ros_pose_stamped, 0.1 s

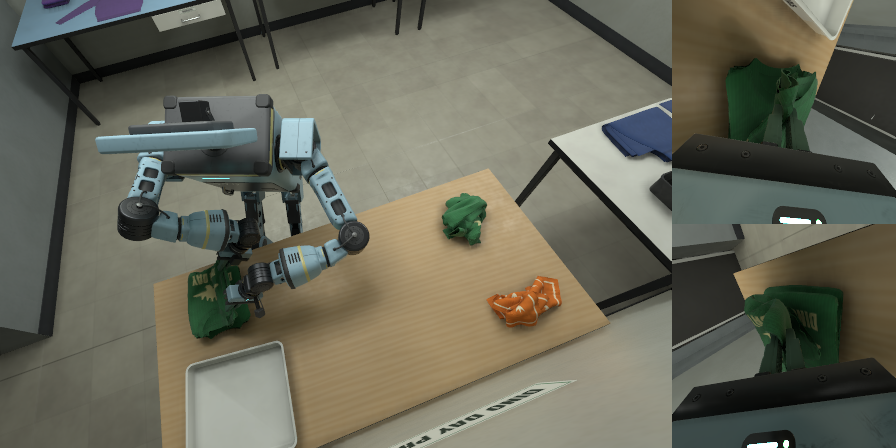R 395 -45 109, 35 -62 -70, -27 65 -71, 7. L 537 18 106, 30 -65 -70, 28 -64 72, 7. Base. Camera 771 468 1131, -48 -10 -87, -7 100 -7
right_pose: {position: {x: 0.3947, y: -0.0453, z: 0.1090}, orientation: {x: -0.194, y: 0.901, z: -0.371, w: 0.115}}
right_gripper: {position: 0.0073}
left_pose: {position: {x: 0.5366, y: 0.0176, z: 0.1065}, orientation: {x: 0.901, y: 0.193, z: 0.083, w: 0.379}}
left_gripper: {position: 0.0073}
base: {forward: 0.0000, left: 0.0000, turn_left: 0.000}

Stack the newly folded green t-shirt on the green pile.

right_pose: {position: {x: 0.3921, y: -0.0396, z: 0.0984}, orientation: {x: -0.195, y: 0.897, z: -0.380, w: 0.113}}
right_gripper: {position: 0.0064}
left_pose: {position: {x: 0.5345, y: 0.0238, z: 0.0962}, orientation: {x: 0.898, y: 0.192, z: 0.085, w: 0.386}}
left_gripper: {position: 0.0041}
base: {forward: 0.0000, left: 0.0001, turn_left: 0.000}
